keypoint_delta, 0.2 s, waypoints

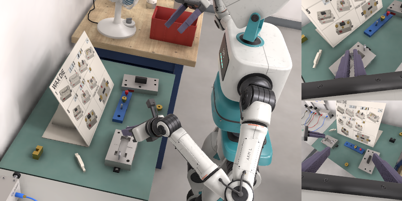R 204 808 1498, -60 65 -47, -31 35 88, 128. L 41 1033 1069, -49 69 54, 74 0 67, 11. Base. Camera 1150, 8 63 77, 99 -13 0

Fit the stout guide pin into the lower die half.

R500500500500500500500500501 L509513474485501487502501499 B500500500
